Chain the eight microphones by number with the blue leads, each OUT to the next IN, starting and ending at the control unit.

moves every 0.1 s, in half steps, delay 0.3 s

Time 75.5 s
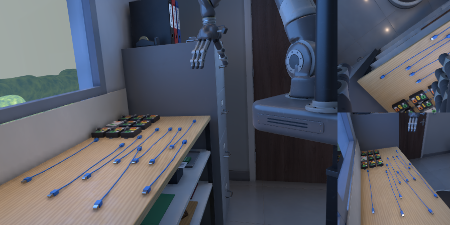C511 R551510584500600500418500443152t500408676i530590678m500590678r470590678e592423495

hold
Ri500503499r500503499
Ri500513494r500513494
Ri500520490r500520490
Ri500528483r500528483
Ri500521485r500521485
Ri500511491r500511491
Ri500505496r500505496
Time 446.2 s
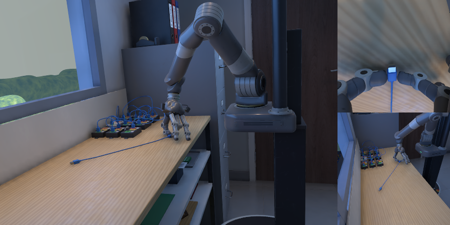C511 R496592572485595473553485416018t500476657i530600674m500517660r470595676e541469517

R479450487i500513490m500503500r500516489e535484490
R460452473500498502500i500509493r500512491e529490488
R439464458i500506495r500508493e519498487
R421478447500498502500e505508486
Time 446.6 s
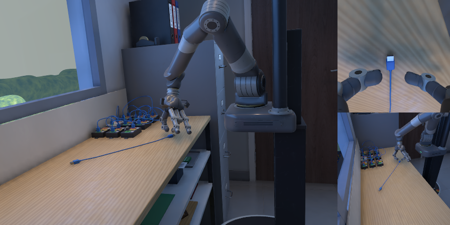C511 R494583570484595474553486416038t500468658i530618662m500529660r470616664e548466516

R410490440502498504500r500502498e491516485
R404496436r500505496e483520485
R404500434500498504500r500505496e475526488
R404502436e473530488
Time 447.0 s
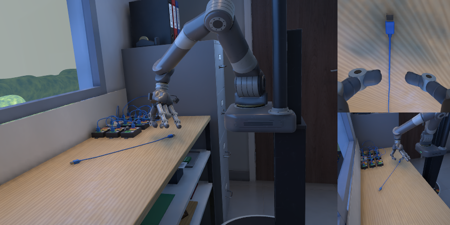C511 R477578559483595475555488417038t500468658i530624657m500529660r470620661e549467512

R402500436500498506500e469532490
R402500434e466532492
R402500434500500506500e464536494
R402500436500498506500e462538496
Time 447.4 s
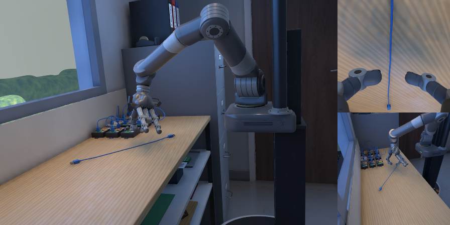C511 R452577543481595475556490418038t500468658i530624657m500529660r470624658e543474510

R404500436e458540501
R402500436500498504500e454544505
R402500436500498506500e451548507
R404502436
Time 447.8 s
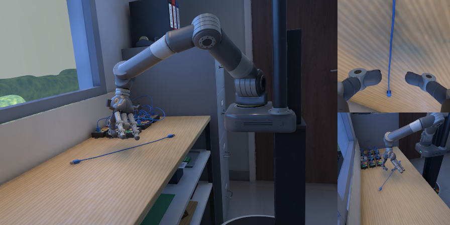C511 R431577529480595475557491419038t500468658i530624657m500529660r470623658e534482509

R408510440500498506500
R417520447
R436530460
R456532473498500506500
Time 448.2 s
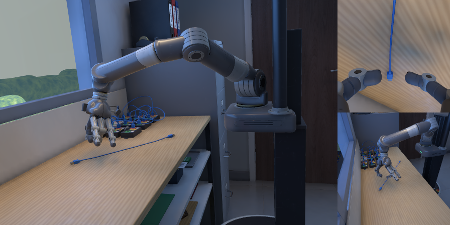C511 R412578516478595476559493419038t500468658i530624657m500529660r470623658e522494512

R475528486
R490520495
R496510502
hold
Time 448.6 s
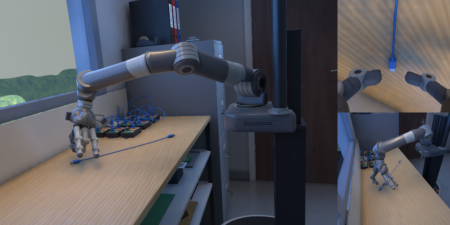C511 R402585509476594475559494420038t500468658i530624657m500529660r470623658e515503515

hold
hold
hold
R500502502t500501500m500499500
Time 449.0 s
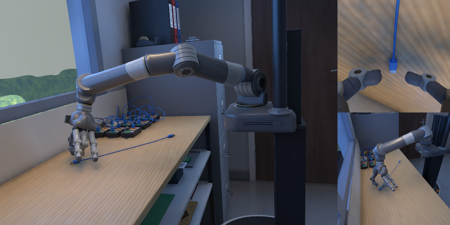C511 R401586509475594475559494420038t500468658i530624657m500529660r470623658e515504515

R502510502t500506500m500495500
R502520500
R502528498m500495500
R502530498500502500500t500503500m500495500
R502522498t500502500m500495500
R500514500t500503500m500495500
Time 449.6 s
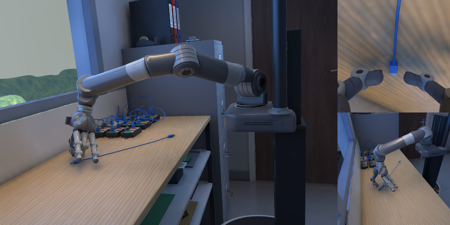C511 R402590509476594475559494419029t500473658i530624657m500525660r470623658e515506515

R500508500t500503500m500495500
Rt500503500m500495500
Rt500503501m500495500
Rt500504501m500495500
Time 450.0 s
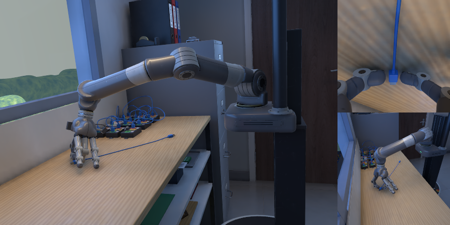C511 R402593510475594475558494419020t500476657i530624657m500519660r470623658e515507514

Rt500504501m500495500
Rt500502499m500494497r500501499
Rt500510494i500495505m500482488r500498502
Rt500518489i500493506m500471478r500494505
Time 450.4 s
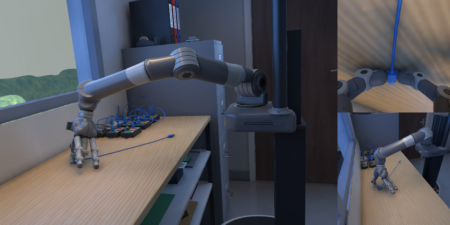C511 R402593510475594476558495419012t500478658i530624657m500514661r470623658e515507514

R502504498t500520488i500493506m500469476r500491507
R500496498t500521488i500492506m500468476r500491507
R500488500i500492506r500492506
R502470506504498498500i500492506r500492505
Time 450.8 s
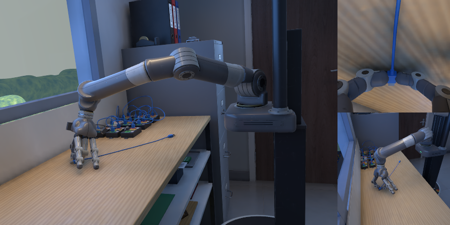C511 R402593509476594475558494419009t500480656i530621660m500513659r470616664e514507514

R507452514506496494500t500519489i500492506m500469477r500493505
R514440531511492487500t500516491i500492505m500473482r500492505
R523438550517488479500t500513493i500492505m500477486r500492505
R532452568524482471500t500511495i500492505m500480489r500496502
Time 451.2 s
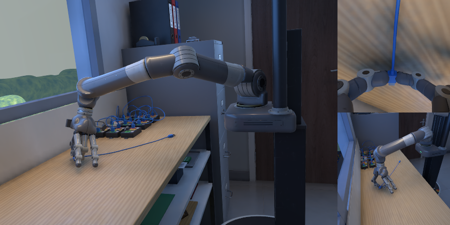C511 R403587511478595477559494420009t500480656i530613667m500513659r470608670e515504516

R539468583530478466500t500513493i500492505m500477485
R542484595538476462500t500516492i500492504m500474483
R546494599542476463500t500518490i500495502m500471480r500499500
R548498599542476463500t500520488i500497501m500468476r500498501
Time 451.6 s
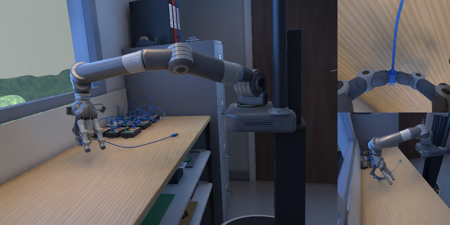C511 R410576525499600492568495427009t500480657i530603673m500513659r470602674e509503526

R548498599544476465500i500497501m500467475r500498501
R548500601546476467500t500520488i500497501r500497501
R550500599548476467500r500498501
R550500599550476471500
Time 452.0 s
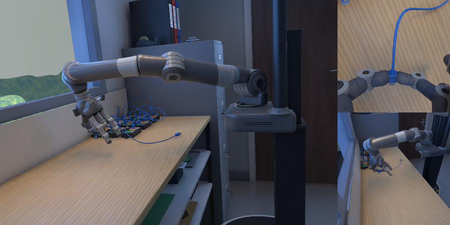C511 R421575547524594526580496439009t500480657i530597675m500513659r470600674e503512534

R550500599552474473500r500497501e531542416
R550498597554474475500r500498500
R546496593553476479500
R539498583545480483500r500499500
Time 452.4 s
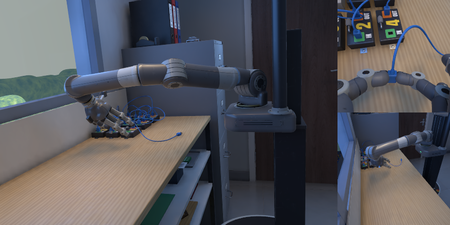C511 R433574573535567566590497456009t500480657i530594676m500513660r470596676e506519522

R532500566537482486500
R521504543527488492500
R513504523516494497500
R505504510508496499500
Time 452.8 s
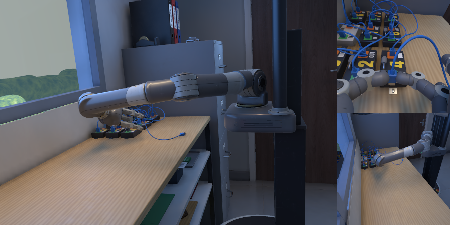C511 R440574589531543585594497467009t500480657i530594676m500513660r470595676e514532507

R502502504t500518490i500498501m500470479r500497501
Rt500515492i500493503m500475483r500492503
Rt500511494i500492503m500479487
Rt500509496i500496501m500483491r500497502
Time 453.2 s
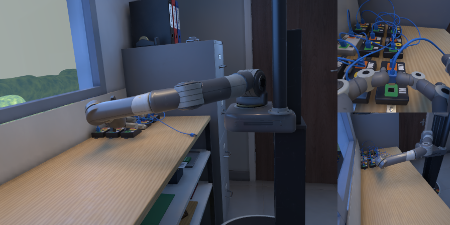C511 R442574592529535589595498470009t500480657i530594676m500513660r470595676e516536504

Ri500502499r500502500
Ri500505498r500504499
R500502500
R500508500i500503499m500483490r500503499
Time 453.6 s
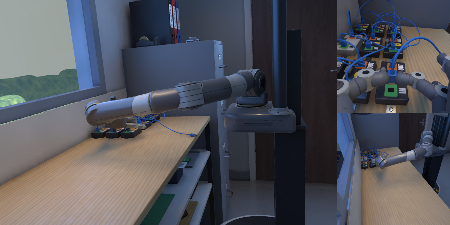C511 R442574592529535589595498470010t500480657i530589678m500513660r470590678e516536504

R500516500500500498500
R500524500
R502528500
R502524500
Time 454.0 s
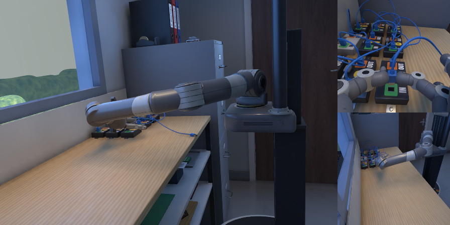C511 R442576592529535589595497470010t500480657i530593677m500513660r470593677e516537505

R500520500
R498516500
R500514500t500510495i500501500m500482489r500501499
R500514502t500513493m500478486
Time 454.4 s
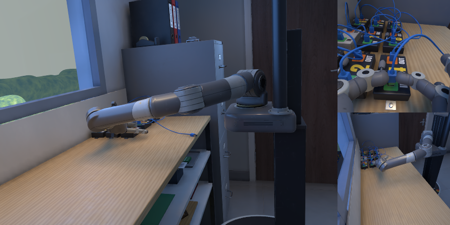C511 R442581591529535589595497470010t500480657i530593677m500513660r470594677e516540505

R500514502t500515492m500475484
Rt500517491m500472481
Rt500519489m500470478
Rt500521488m500467475
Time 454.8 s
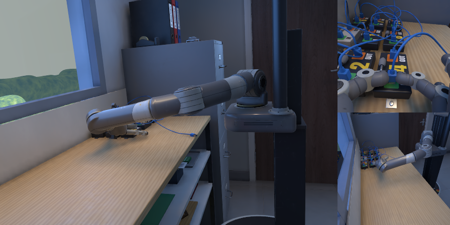C511 R442582591529535589595497470009t500480657i530594677m500513660r470594676e516541505

hold
R500500500500500500500
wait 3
R500500500
hold
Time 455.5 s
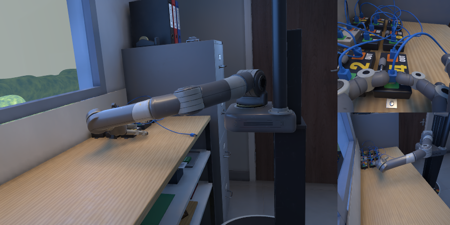C511 R442582591529535589595497470009t500481657i530594677m500513660r470595676e516541505

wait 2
R500506502498500500500t500517490m500472480
R500510502t500507497m500488494
R500510502498500500500t500499500m500500501
R500510502496500500500t500498500m500501500
Rt500497500m500502500
R502504502496502502500t500496500m500503499
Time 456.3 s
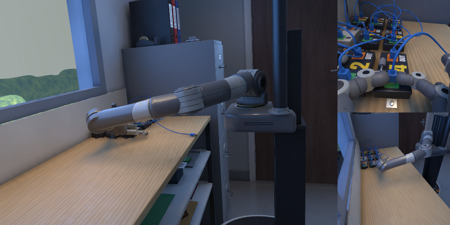C511 R442583591529536588595497470012t500479657i530594677m500514661r470595676e516540505

R502502500492504503500t500491500i500514493m500510499r500514493
R500498502486508505500i500519489r500517491
R500498504475516508500t500497501i500522486r500517490
R500496502467524512500t500501501i500515489m500502501r500516489
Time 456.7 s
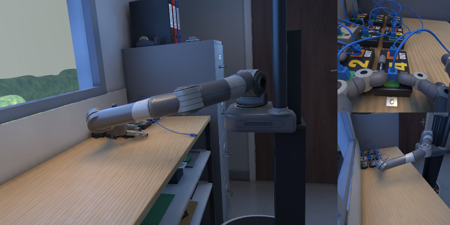C511 R442584591530540587595497468020t500475657i530597675m500518660r470598675e515539506

R502496504459530517500i500512491r500513490
R502496504454534523500i500507494r500509492
R502496504452534527500
R502496504454536529500i500502498r500505496
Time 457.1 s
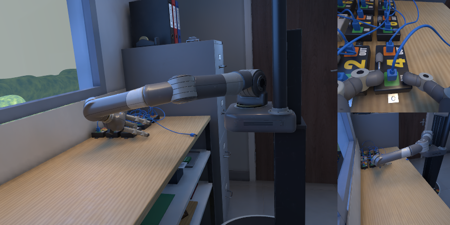C511 R442584591539565565587497451029t500473658i530622659m500525660r470621660e509526515

R502496504460542532500r500505496
R502498504464546532500
R502500502468554532500r500503497
R502500504474562532500
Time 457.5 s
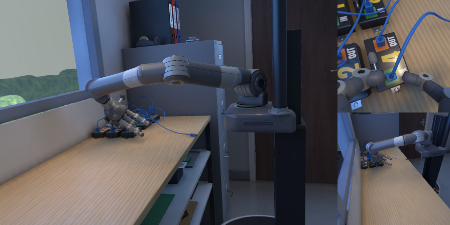C511 R442584591534589529570497428028t500473658i530625657m500525661r470623659e507509527

R502500504478564535500
R502502502484566537500
R504502502488568537500
R506504504492568538500
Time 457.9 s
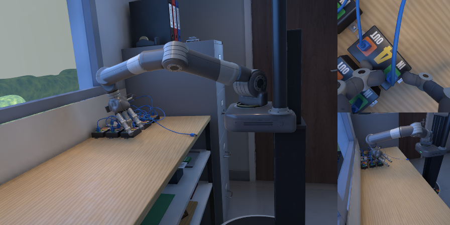C511 R442584591518598503537496407028t500474657i530625657m500525661r470624657e509497533

R504504504496562534500e535482454
R502502500500552530500t500499501
R502500500503538520500
R504500502503524512500
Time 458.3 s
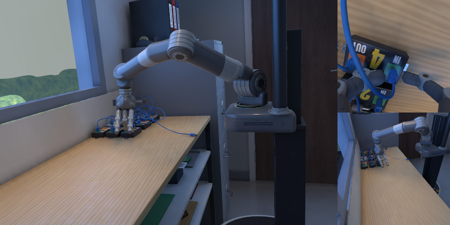C511 R441584591488599495489494401028t500474658i530625657m500525661r470625657e516489526

R502502504502512506500
hold
hold
R504500502
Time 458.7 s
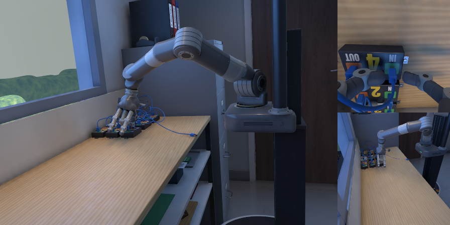C511 R441584591477597500470493405027t500474658i530625657m500525661r470625657e520489520

R504498504t500498500
hold
hold
hold
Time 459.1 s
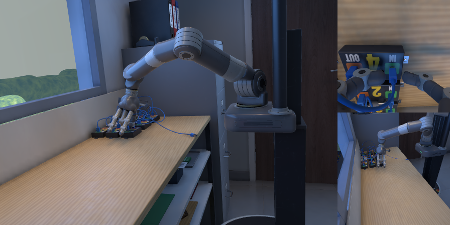C511 R441583591477597500469493405027t500474658i530625657m500525661r470625657e520489520

Rt500504500m500494499
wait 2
R502500500t500503500m500495500
Rm500495500
Rt500503500
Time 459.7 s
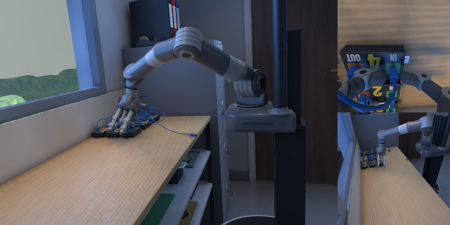C511 R441583592477597500469493405020t500477657i530625657m500520660r470625657e520489520

Rt500504500m500501500
Rt500504500
Rt500504500
Rt500499500m500499500
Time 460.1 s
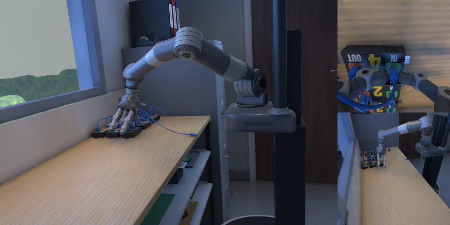C511 R441583591477597501470493405013t500480658i530625657m500516660r470625657e520489520

Rt500508495i500497503m500485492r500497503
Rt500516489i500493506m500472482r500493506
Rt500523484i500493506m500465473r500493506
Rt500523485i500492506r500492506
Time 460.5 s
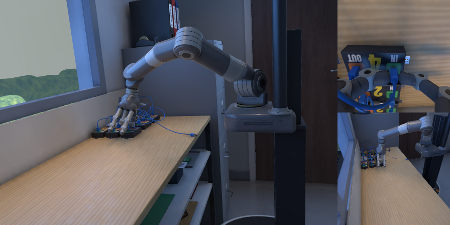C511 R441583591477597500470493405009t500482658i530624657m500515659r470624657e520489520

R500496500i500492506m500466474r500492506
R500492500i500492506r500492506
R498482500t500523484i500492505m500465473r500492505
R498466502i500492505r500492505
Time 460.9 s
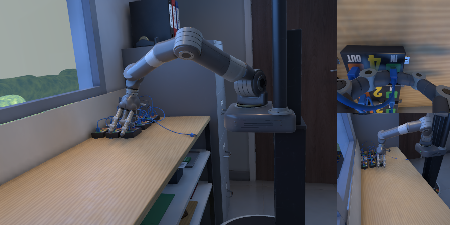C511 R441583591477597500470493405006t500484657i530616664m500514659r470616664e520489520

R489452509i500492505r500492505
R477442521i500492505r500492505
R460444534498498500500i500493504r500494503
R441454548
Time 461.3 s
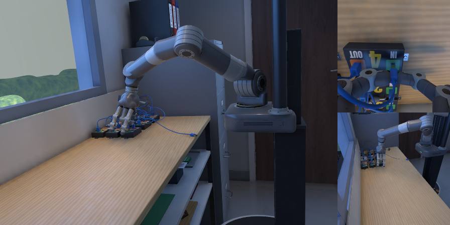C511 R441578592477597500470493405006t500484657i530606670m500514659r470606671e521486521

R424472559498498500500
R416488567498496500500i500498501r500497501
R416502569e442544595
R418512567498498502500r500496501e446554597
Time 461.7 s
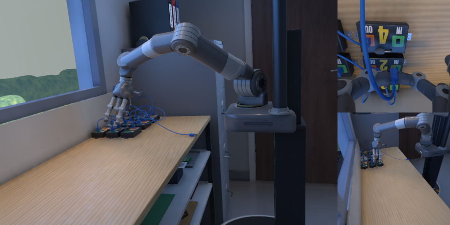C511 R430567600477597499471493405006t500484657i530599675m500514659r470599675e514485535

R428524556498498502500
R447536543498498502500
R466536526
R483530511
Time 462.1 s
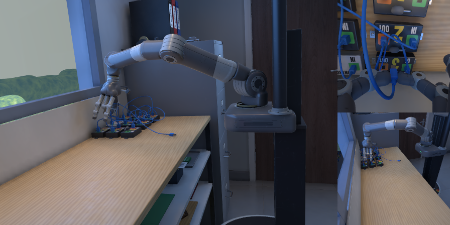C511 R412568615478598498473492404006t500484657i530598676m500514659r470595676e503496557

R494518504
hold
hold
R500500498
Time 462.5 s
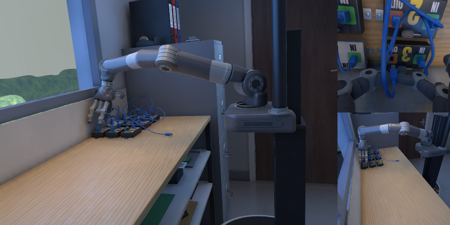C511 R406575620478598497473491404006t500484657i530598676m500514659r470594676e500502563

hold
hold
R498500494
R497504486
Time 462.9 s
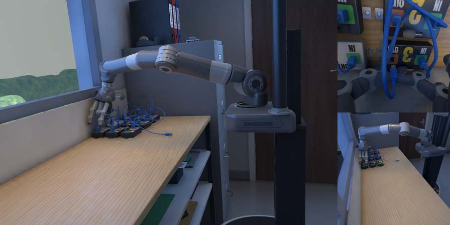C511 R406575620477597497473491404006t500484657i530598676m500514659r470594676e500502563

R495510478502500500500
R496518476
R495526484
R496530494
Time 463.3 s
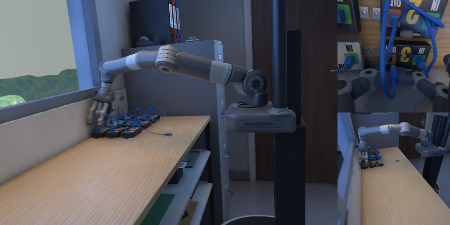C511 R405576617477597497474491404006t500484657i530598676m500514659r470594676e500502561

R500526500
R502518500
R506510502
R512508507
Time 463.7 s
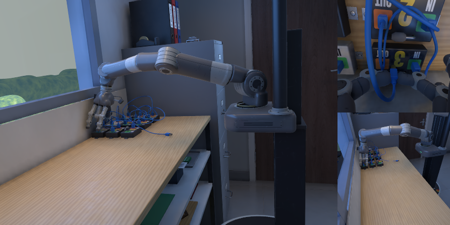C511 R405580615477597497474491404006t500484657i530598676m500514659r470594676e500504559

R515506509
R515504509
R509502513
R503502518
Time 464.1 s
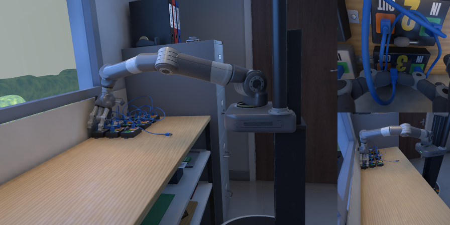C511 R407582616477597497474491404006t500484657i530598676m500514659r470594676e500503558

R495502518
R491502515
R489502509
R492502501
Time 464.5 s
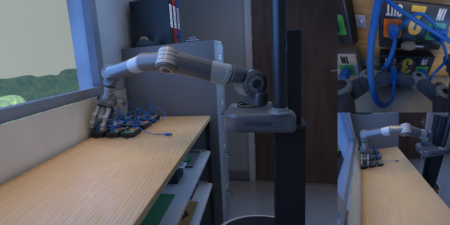C511 R408582619477597497474491404006t500484657i530598676m500514659r470594676e500503559

R494506500
R496512500
R496514500
R498516500
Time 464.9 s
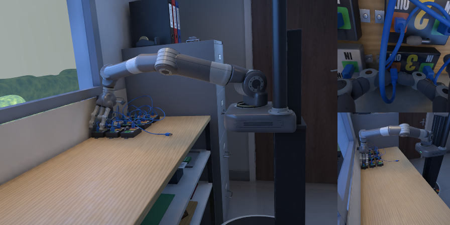C511 R406582621478597498473492404006t500484657i530598676m500514659r470594676e499505562

hold
R498516498
hold
hold
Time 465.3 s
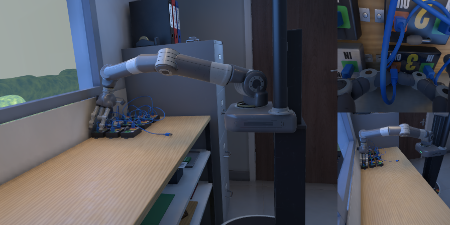C511 R406582621477597498473492404006t500485657i530598676m500514659r470594676e499505562

R498510500
R498502500
R498490500
R498478500
R500472500
R500480500
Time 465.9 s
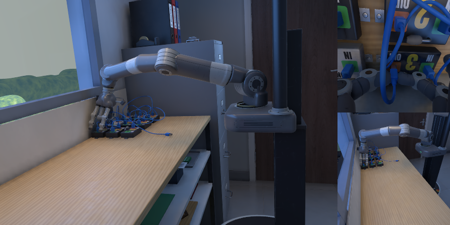C511 R406582621478597498473492404006t500484657i530598676m500514659r470594676e499504562

R500492500
hold
hold
R499500492
